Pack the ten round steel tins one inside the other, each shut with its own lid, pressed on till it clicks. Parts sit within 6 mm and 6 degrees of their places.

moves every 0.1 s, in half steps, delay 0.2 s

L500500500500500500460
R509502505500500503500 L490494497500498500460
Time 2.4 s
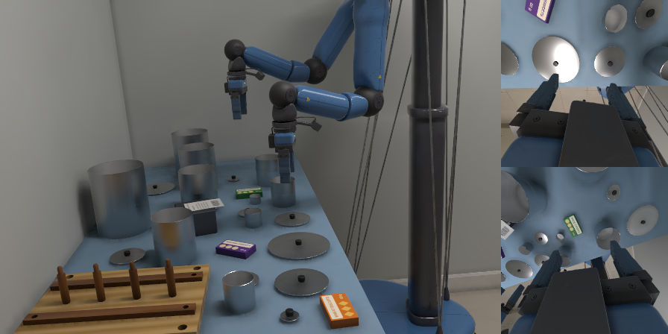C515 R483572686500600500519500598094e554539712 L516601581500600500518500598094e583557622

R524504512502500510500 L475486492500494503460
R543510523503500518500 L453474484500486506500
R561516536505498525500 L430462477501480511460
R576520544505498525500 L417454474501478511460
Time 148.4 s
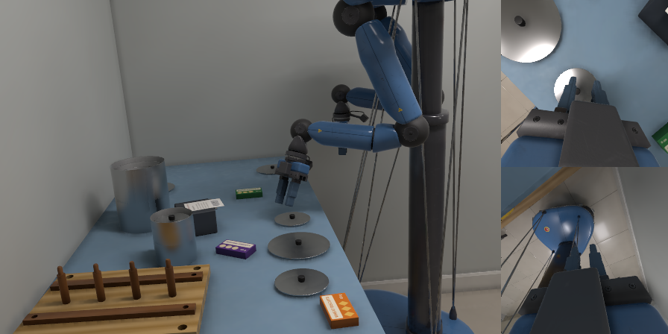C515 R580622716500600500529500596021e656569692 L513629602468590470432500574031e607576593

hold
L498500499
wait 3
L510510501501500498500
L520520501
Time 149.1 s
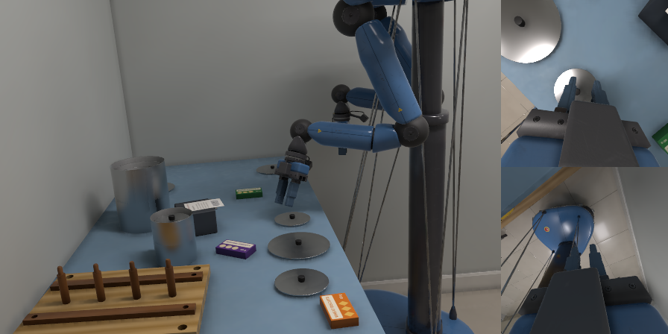C515 R580622716500600500529500596021e656569692 L513629602468590470432500574031e607576593

L521526500501500498500
L517530499
L508530499
L502528501
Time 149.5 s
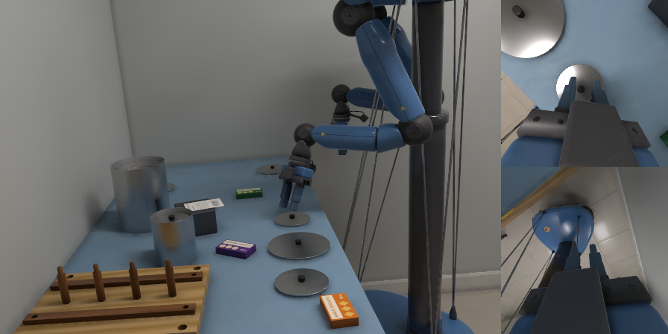C515 R580622716500600500529500596021e656569692 L517634602469590471432500574031e610575592

L499522502
L500516500
L500508500
L500502500
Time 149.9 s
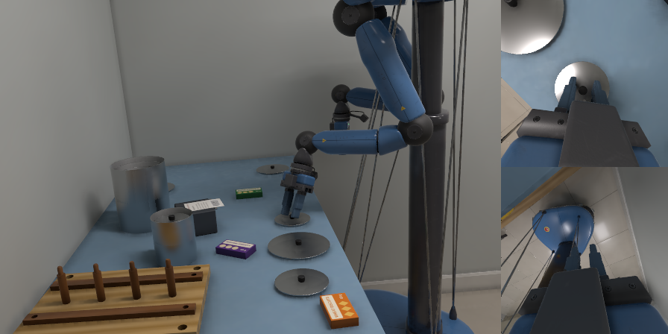C515 R580622716500600500529500596021e656569692 L517640602469590471432500574031e609575591

L500500500500500500468
hold
hold
hold
hold
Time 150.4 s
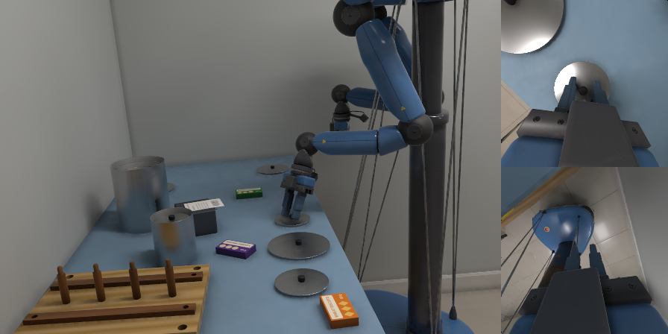C515 R580622716500600500529500596021e656569692 L517640602469590471432500574025e609575591

hold
hold
hold
L500482500
L497460500
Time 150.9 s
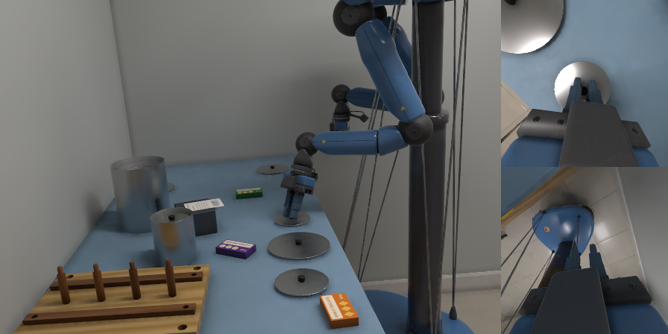C515 R580622716500600500529500596021e656569692 L517639602469590471432500574016e609575592

L480436504
L461422509
L439426513500502500500
L420438516
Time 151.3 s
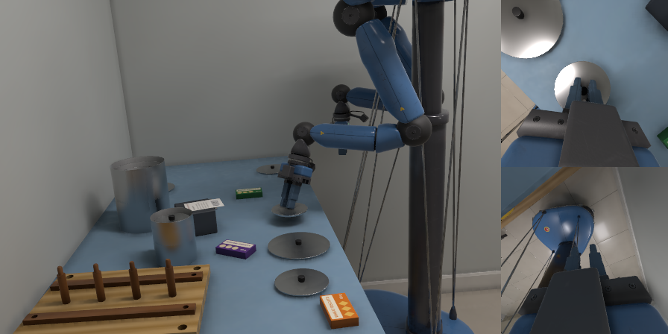C515 R580622716500600500529500596021e656569692 L511625603468591471433500574016e606577593

L408448516500504500500
L404456511500506500500
L403460496500508500500
L403464481500512500500
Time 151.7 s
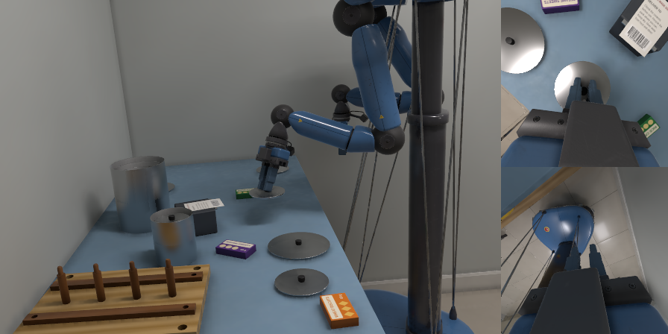C515 R580622716500600500529500596021e656569692 L493615606468591473435500576016e586584601

L408468466500514500500
L410472455500516500500
L413474445499518502500
L418478438499520502500
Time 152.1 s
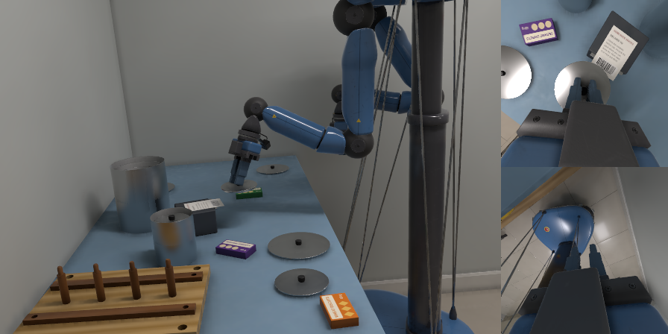C515 R580622716500600500529500596021e656569692 L472608599466591476443500582016e566585606

L422480434500520500500
L426480429500516500500
L430480425499514502500
L436480421499512502500
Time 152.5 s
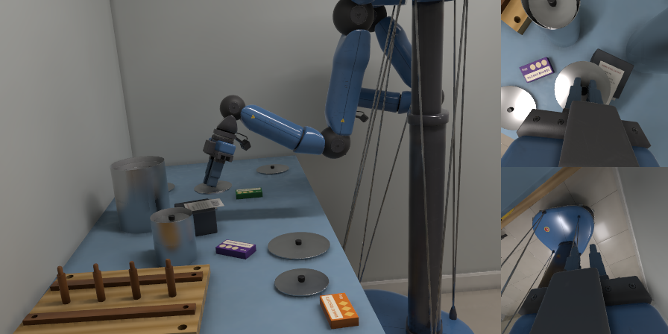C515 R580622716500600500529500596021e656569692 L453603583462591482457500590016e549583604

L442482417500508500500
L448484413500504500500
L453488410
L459496415
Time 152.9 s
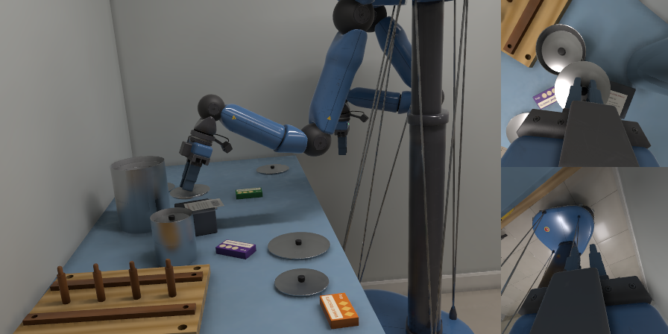C515 R580622716500600500529500596021e656569692 L440600564461591484462500592016e535577596

L471508436
L481516460499502502500
L491512482
hold
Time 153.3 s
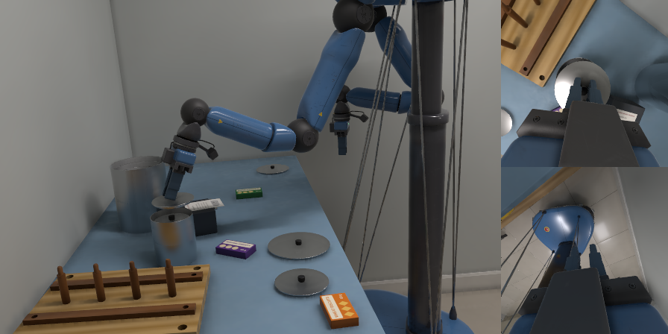C515 R580622716500600500529500596021e656569692 L434602551461591484463500593016e528573589

hold
hold
hold
L500506497
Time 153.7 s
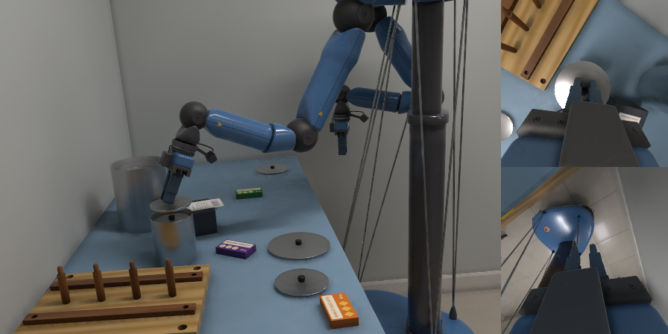C515 R580622716500600500529500596021e656569692 L434602551461590484462500593016e528573589

L497514495
L498518496
L498518499
L500518500
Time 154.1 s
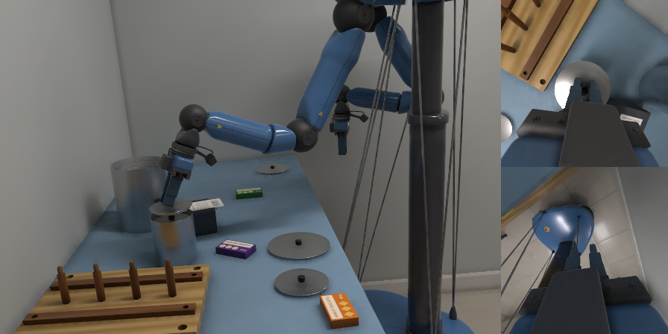C515 R580622716500600500529500596021e656569692 L433604550461591484462500593016e528573589

L500516500
L502512501
L502512501
L500512500
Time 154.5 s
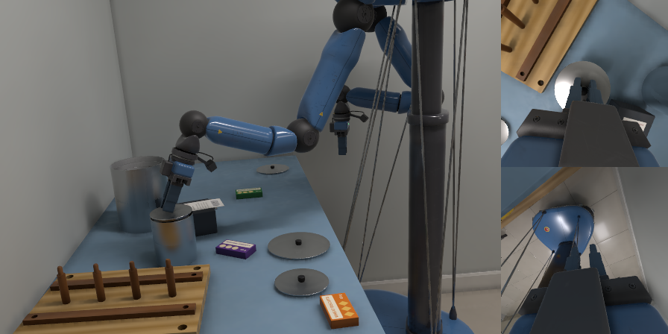C515 R580622716500600500529500596021e656569692 L433608550461591484462500593016e529573589

L500514500
L502520501
L502530501501500498500
L502542501
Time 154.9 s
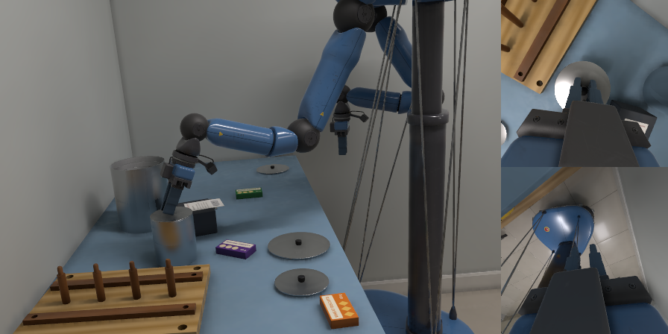C515 R580622716500600500529500596021e656569692 L433609550460590483462500593016e529573589

L502550501
L502552501
hold
hold
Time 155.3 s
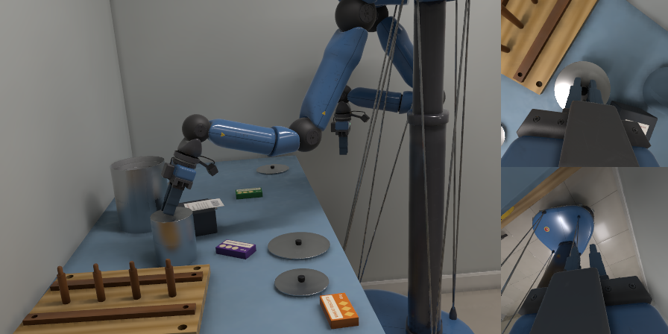C515 R581622716499600500529501596021e656569692 L433609550458589483462500593016e529573589

L502548501
L500542500
L500526500
L500504500
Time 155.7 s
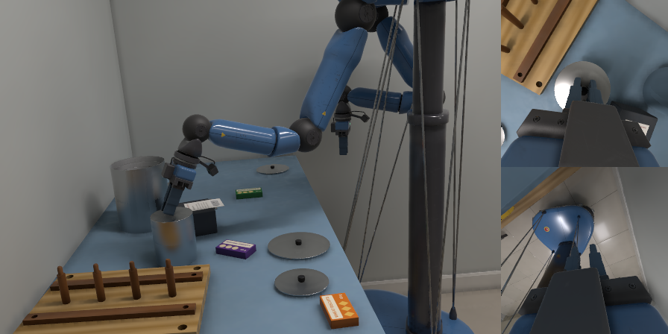C515 R581622716499600500529501596021e656569692 L433609550458589483462500593016e529574589

L502470501
L500430503
L498394506
L501382511499498502500
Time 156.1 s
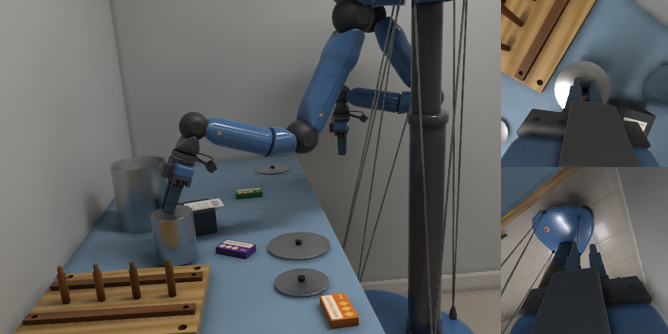C515 R579622715500600500529500596021e656569692 L433601550462591485462500593016e527573589

L499384517
L492394525500496503500
L486406538500496503500
L480416554499496502500
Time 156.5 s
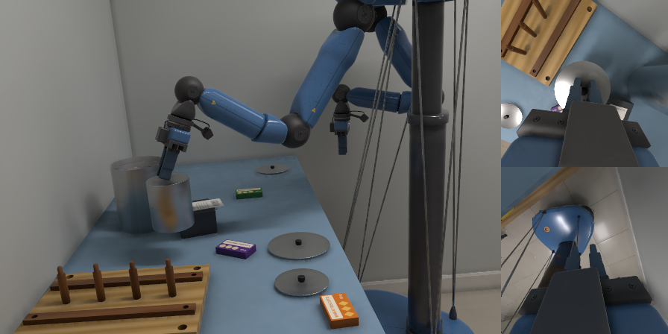C515 R580622716500600500529500596021e656569692 L433581554462591484461500592016e520568588

L476426569499494502500
L474434577499494502500
L468440581
L464446580502498501500
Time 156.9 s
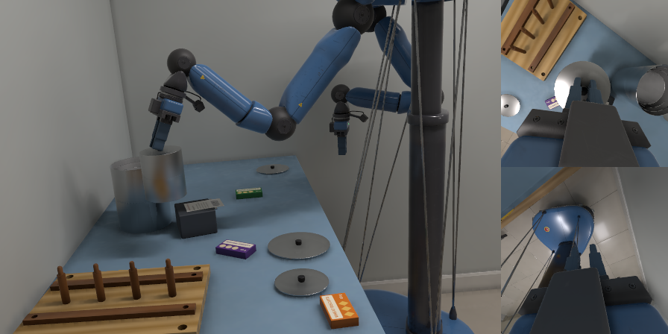C515 R579622716500600500529500596021e656569692 L427566568462591482457500590016e511562593

L466454574502498501500
L468460565
L476468550
L485476537
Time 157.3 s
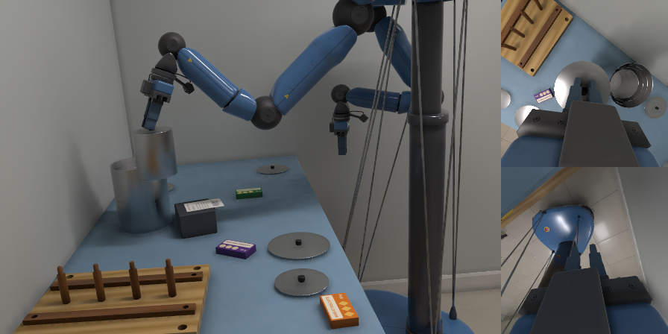C515 R579622716500600500529500596021e656569692 L419556584463591482456500590016e502555600

L493484520
L498490509
hold
hold
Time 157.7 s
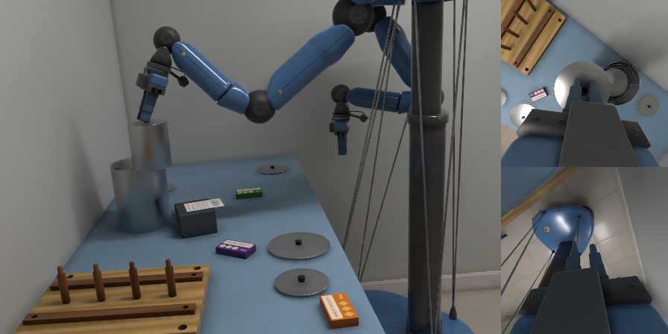C515 R579622716500600500529500596021e656569692 L417554589462591482456500590016e500552603

hold
hold
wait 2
L504492501
L506492502
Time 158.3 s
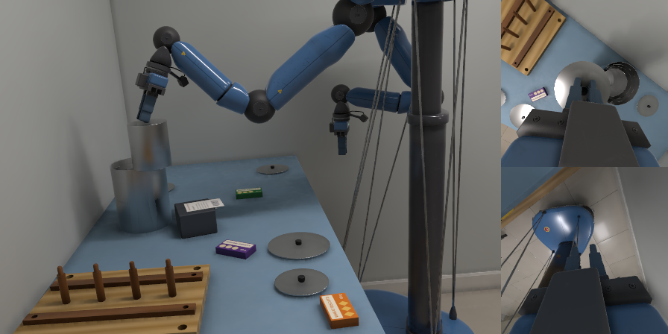C515 R579622716500600500529500596021e656569692 L417554589462591482456500590016e500552603

hold
hold
hold
L500494503500498500500
L499492507
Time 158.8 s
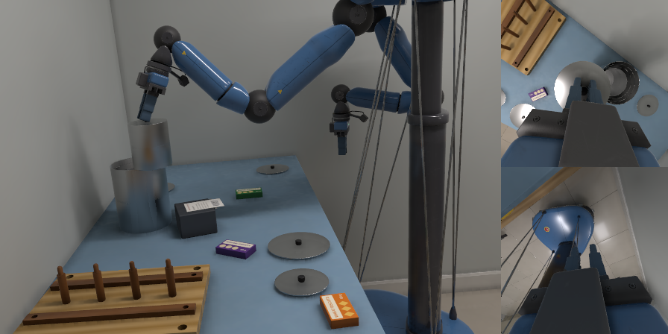C515 R579622716500600500529500596021e656569692 L417553590462591482456500590016e500552603

L493488518
L484484531
L474478549499498502500
L464476564499496502500
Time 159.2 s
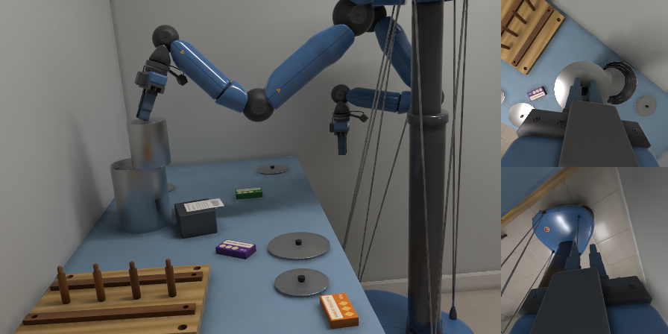C515 R579622716500600500529500596021e656569692 L415552593463591481455500589016e498550605

L456480576500496500500
L453484580500496500500
L455496577502496501500
L463512568502496501500
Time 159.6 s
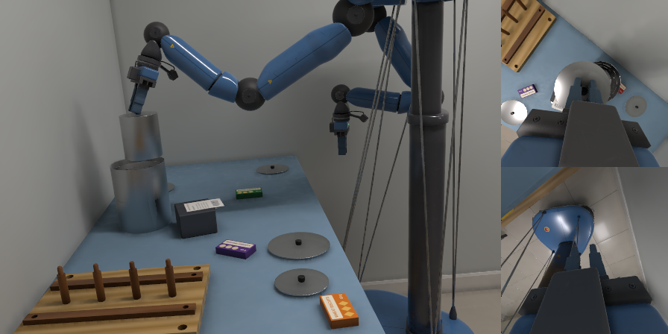C515 R579622716500600500529500596021e656569692 L405549609463591480452501588016e492541614

L475528547
L486536525
L496544507
L502546501
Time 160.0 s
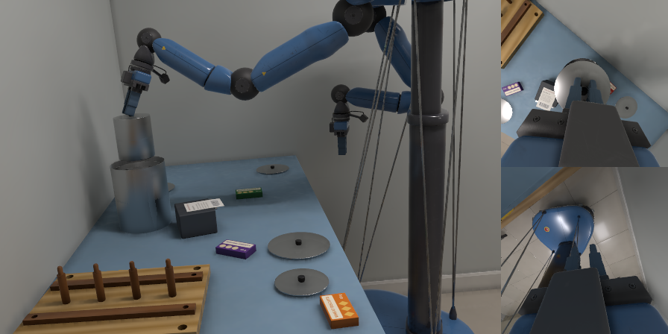C515 R579622716500600500529500596021e656569692 L398557620463591479451500587016e491537620

L504544501
L504536501
L503528500
L503520500
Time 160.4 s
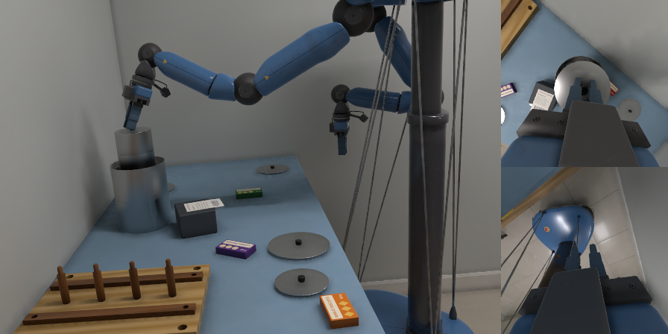C515 R579622716500600500529500596021e656569692 L398566620463591480451500587016e494541620

L503520500
L504524501
L503532500
L503542500
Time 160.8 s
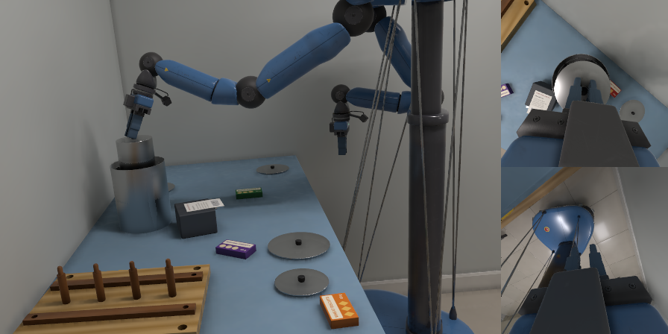C515 R579622716500600500529500596021e656569692 L398573620463591480451500587016e495544619

L503552500
L504560501
L503564503
L504564501
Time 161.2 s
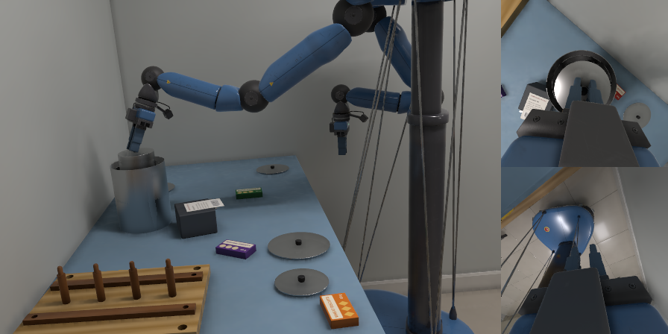C515 R579622716500600500529500596021e656569692 L398585620463591480451500587016e497547619

L503558500
L503550500
L503538500
L502526501
